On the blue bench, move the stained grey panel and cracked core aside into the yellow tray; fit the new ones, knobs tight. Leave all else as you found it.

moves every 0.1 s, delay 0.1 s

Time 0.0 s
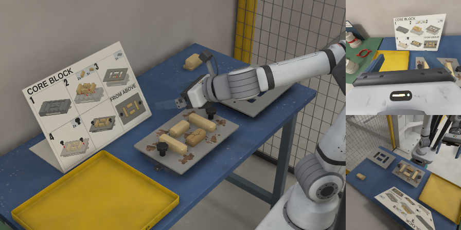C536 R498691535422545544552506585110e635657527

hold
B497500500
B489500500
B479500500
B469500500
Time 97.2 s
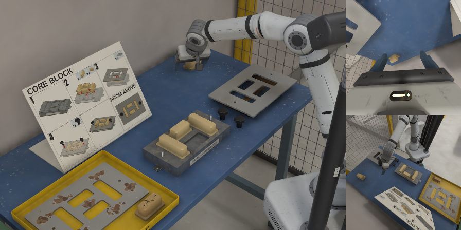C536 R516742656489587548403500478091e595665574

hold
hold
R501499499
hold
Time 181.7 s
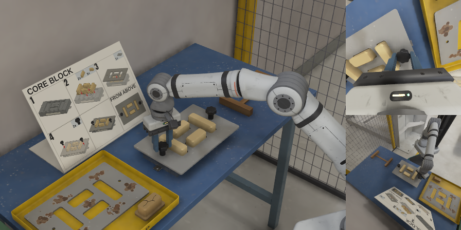C536 R492762564501600500408500461037e577686531

R500500500500562500500
R500500500500561500500
R500500500500561500500
R500500500500561500500
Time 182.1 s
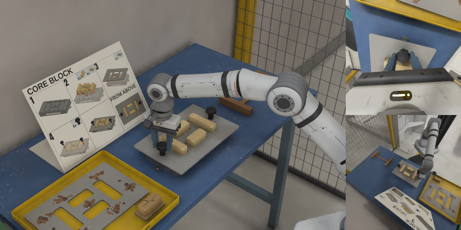C536 R492762564501600500412501548037e577686531

R500500500500561500500
R500500500500557500500
R500500500500537500500
hold
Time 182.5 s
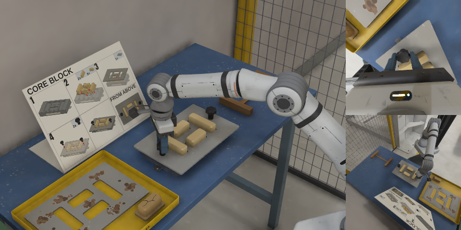C536 R492762564501600500471501596037e577686531

hold
hold
R500500500500500500510
R500500500500500500509
hold
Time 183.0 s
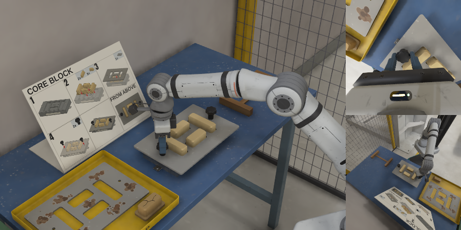C536 R492762564501600500493501600037e577686531

hold
R501500500500487500500
R501500500500463500500
R500499500500445500500
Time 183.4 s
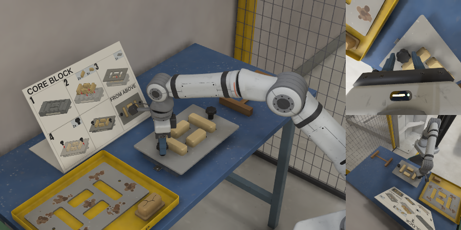C536 R492763564501600500486501599046e577686531

R500499500500439500500
R500500500500439500500
R500500500500439500500
R500500500500439500500
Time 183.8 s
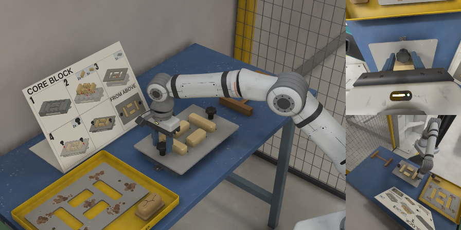C536 R492762564501600500424501564046e577686531

R500500500500439500500
R500500500500439500500
R500500500500439499500
R500500500500439499500
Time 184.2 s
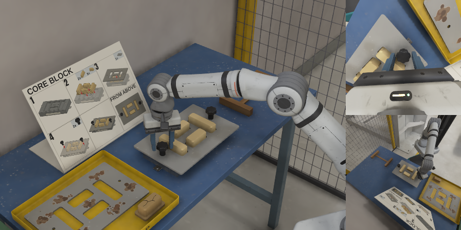C536 R492763564500600500405500470046e577686531

R500499499500439500500
R501499500500439500500
R501499500500439500500
R500500500500439500500
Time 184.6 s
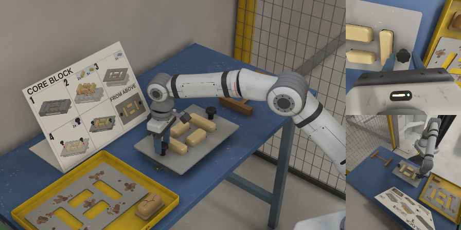C536 R492762564501600500464500407046e577686531

R500500500500439500500
R500500500500439500500
R500500500500439500500
R500500500500439500500
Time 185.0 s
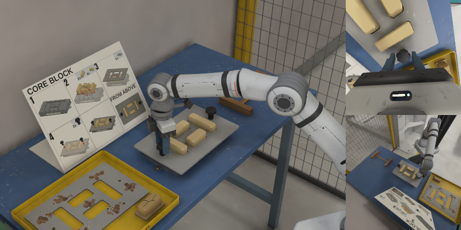C536 R492762564501600499550499414046e577686531

R500500500500438500500
R500500500500438500500
R500500500500439500500
R500499500500439500500
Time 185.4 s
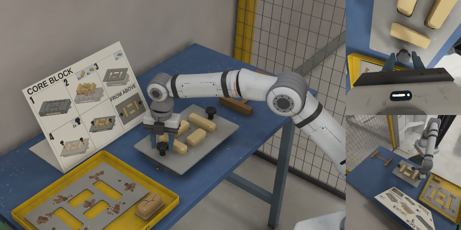C536 R492763564501600499599499486046e577686531

R500500500500439500500
R500500499500452500500
R500500499500476501500
R500499500
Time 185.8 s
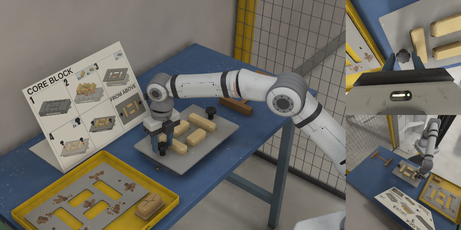C536 R492763564501600499577499564046e577687531

R500499501500500500500
R500500500
hold
hold
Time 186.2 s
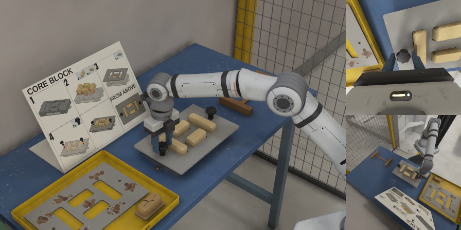C536 R492763564501600499574500568046e577686531

R500499500500500500460
R500500500500500500460
R500500500500500500460
R500500500500500500460
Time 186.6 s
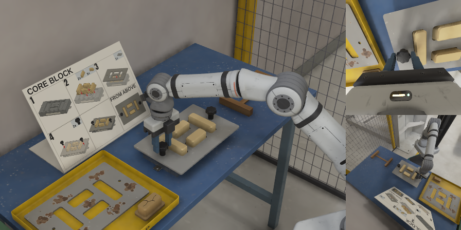C536 R492762564501600499574500568042e577686531

hold
hold
R500500500500504500500
R500500500500525500500
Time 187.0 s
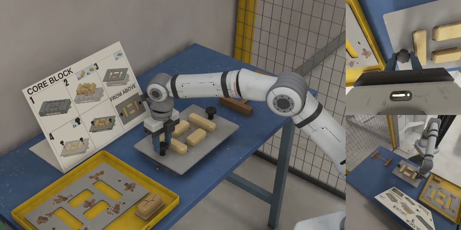C536 R492763564501600499574500568037e577686531

R500500500500548500500
R500500500500559500500
R500500500500561500500
R500500500500561500500
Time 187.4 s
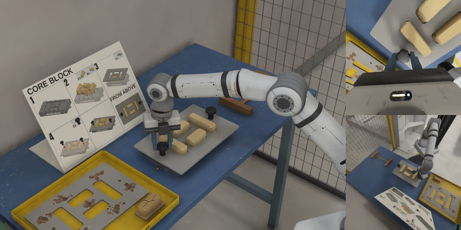C536 R492763564501600499599499517037e577686531

R500500500500561500500
R500500500500561500500
R500500500500561500500
R500500500500561500500
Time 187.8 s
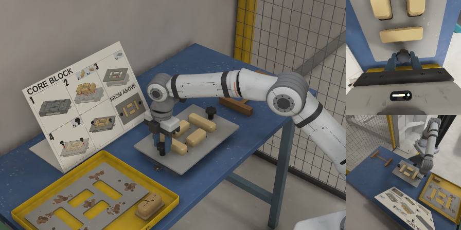C536 R492763564501600499567499426037e577686531

R500500500500561500500
R500500500500561500500
R500500500500562500500
R500500500500562500500
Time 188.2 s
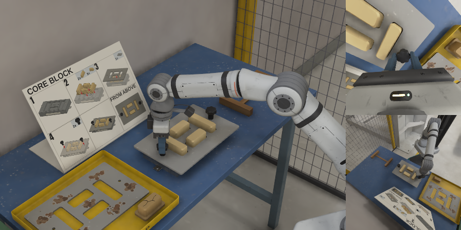C536 R492763564501600499484500401037e577686531

R500500500500561500500
R500500500500561500500
R500500500500561500500
R500500500500561500500
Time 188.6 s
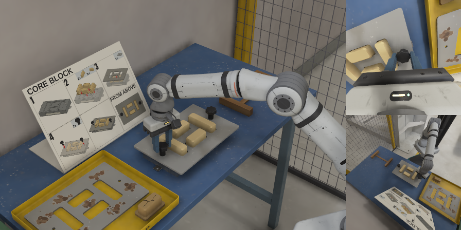C536 R492763564501600500413500451037e577686531

R500500500500561500500
R500500500500562500500
R500500500500562500500
R500500500500561500500
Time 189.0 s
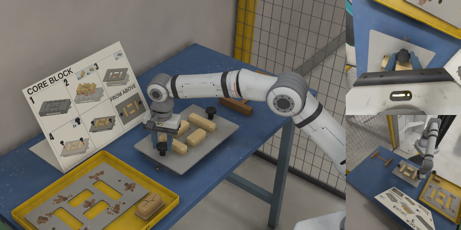C536 R492763564501600500408501538037e577686531

R500500500500561500500
R500500500500561500500
R500500500500557500500
R500500500500536500500
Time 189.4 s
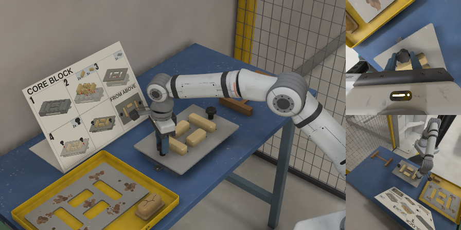C536 R492763564501600499471501596037e577686531

R500500500500514500500
hold
hold
R500500500500500500510
R500500500500500500509
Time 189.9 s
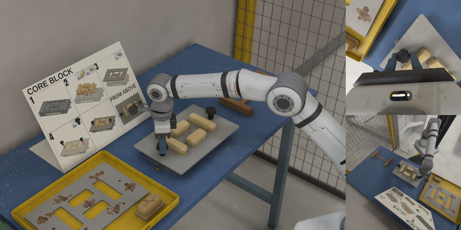C536 R492763564501600499493501600037e577686531

hold
hold
R500499500500496500500
R500499500500475500500
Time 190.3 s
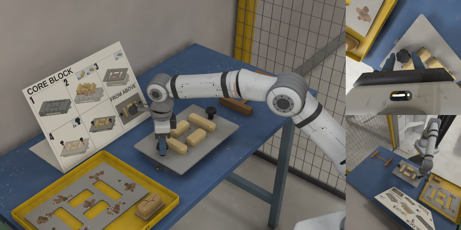C536 R492763564501600499493501600046e577686531

R500500500500452500500
R500500500500441500500
R501500500500439500500
R501499500500439500500
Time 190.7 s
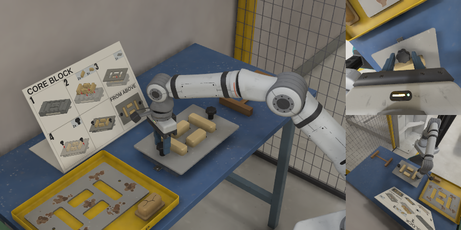C536 R492763564501600500440501580046e577686531

R500499500500439500500
R500500500500439500500
R500500500500439500500
R500500500500439500500
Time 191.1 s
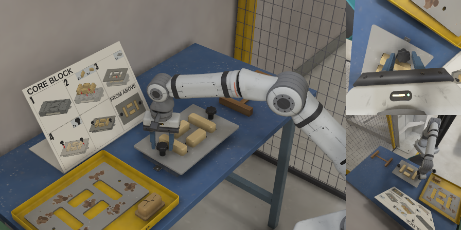C536 R492763564501600500400501503046e577686531

R500500500500439500500
R500500500500439499500
R500499500500439499500
R500500499500439500500
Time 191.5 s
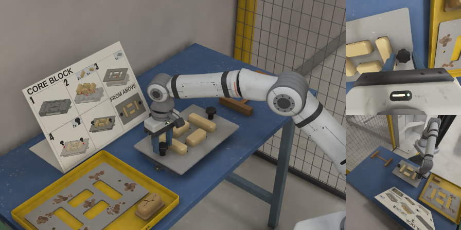C536 R492763564501600500435500424046e577686531

R500500499500439500500
R500500500500439500500
R500500500500439500500
R501500500500439500500
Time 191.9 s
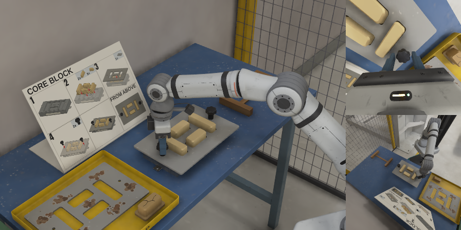C536 R492763564501600500519499402046e577686531

R500499500500439500500
R500500500500439500500
R500500500500443500500
R500499500500463500500
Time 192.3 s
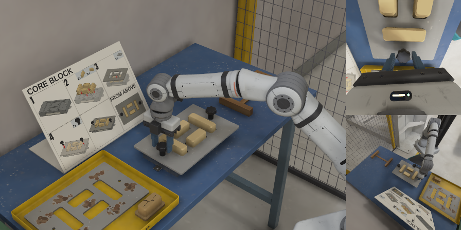C536 R492763564501600499589499454046e577686531

R500499500
R500500500500498500500
hold
R500500500500500500460
R500500500500500500460
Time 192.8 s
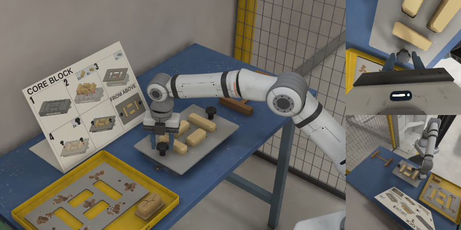C536 R492763564501600499599499485046e577686531

R500500500500500500460
R500500500500500500460
hold
hold
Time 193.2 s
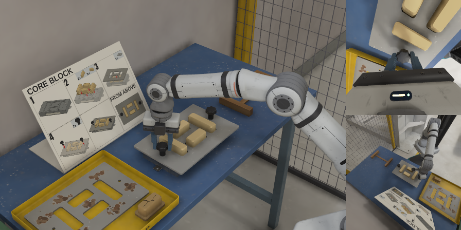C536 R492763564501600499599499485037e577686531

R500500500500504500500
R500500500500523500500
R500500500500544500500
R500500500500555500500
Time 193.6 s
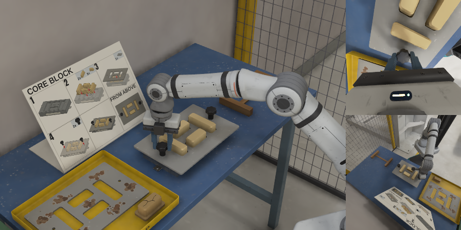C536 R492763564501600499596499472037e577686531

R500500500500557500500
R500500500500556500500
R500500500500556500500
R500500500500557500500
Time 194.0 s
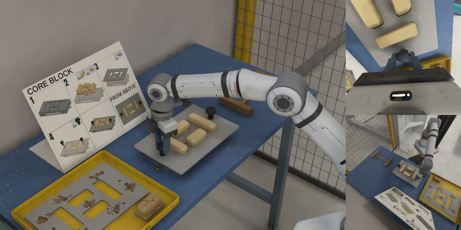C536 R492763564501600499545499411037e577686531

R500500500500557500500
R500500500500557500500
R500500500500556500500
R500500500500556500500
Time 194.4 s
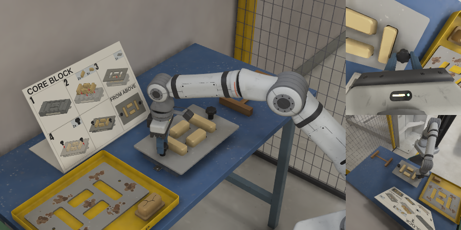C536 R492763564501600499465499407037e577686531

R500500500500557500500
R500500500500557500500
R500500500500557500500
R500500500500557500500
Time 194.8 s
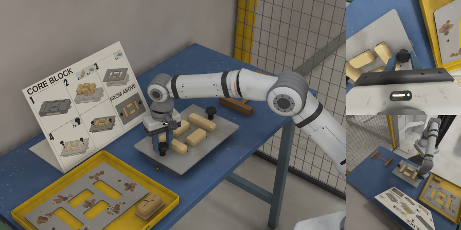C536 R492763564500600499407500463037e577686531

R500500500500556500500
R500500500500556500500
R500500500500557500500
R500500500500557500500
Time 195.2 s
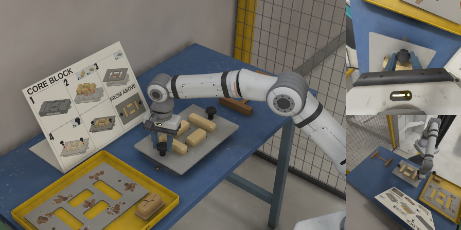C536 R492763564501600500406501534037e577686531

R500500500500555500500
R500500500500545500500
R500500500500533500500
R500500500500520500500
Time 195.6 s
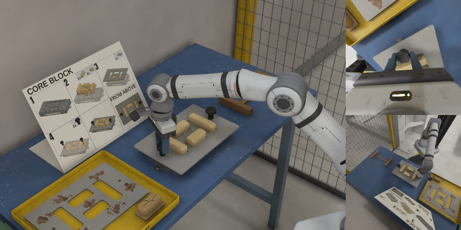C536 R492763564501600500463501593037e577686531

hold
hold
hold
R501500500500503500523
hold
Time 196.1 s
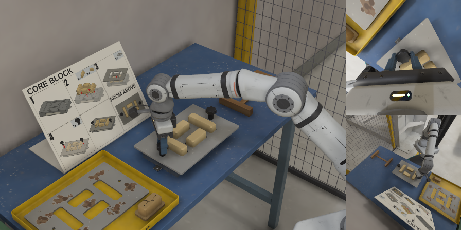C536 R492763564501600500477501597037e577686531

hold
hold
hold
hold
hold
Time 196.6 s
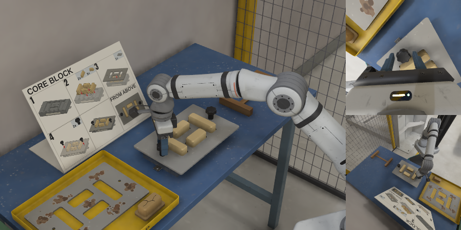C536 R492763564501600500479501598055e577686531

hold
R500491500
R500477500
R503464499502499505500
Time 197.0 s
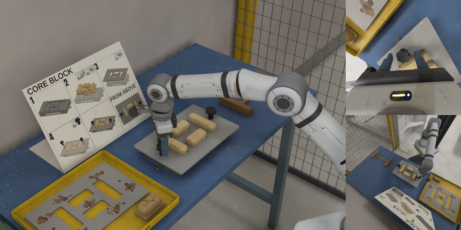C536 R492762564501600500480501598060e577686531

R507458497505498513500
R512456495509497521500
R515460494512496526500
R515465493513495527500
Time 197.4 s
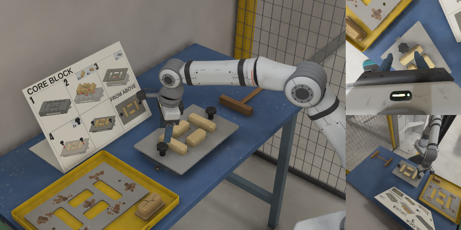C536 R494748563488599504478493597060e590673526

R515467493513495526500
R512474495510497520500
R506487497505499510500
R500498500
